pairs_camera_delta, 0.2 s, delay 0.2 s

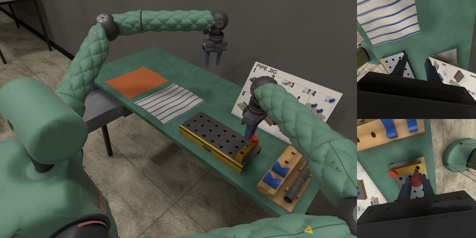R 275 61 901, -4 76 65, -70 45 -56, 27. L 170 -279 1170, -4 76 64, 96 -15 23, 46. Base. Camera 1665, 4 -76 -64

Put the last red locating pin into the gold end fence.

R: position x=-6 y=+17 z=+14 rotation rx=-0.1 ry=-0.2 rz=+0.2 grip=-27 | L: position x=+1 y=+0 z=+1 | base forward=+0 left=+0 turn_left=+0.0
